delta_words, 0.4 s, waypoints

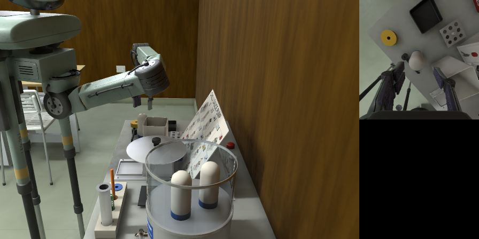R -159 503 1345, 1 100 0, 82 -1 -57, 66. Base. Camera 670, 1 39 92, 100 -2 0

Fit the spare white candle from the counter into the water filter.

R left 7 down 89 away 3 ccw 1 B500500500
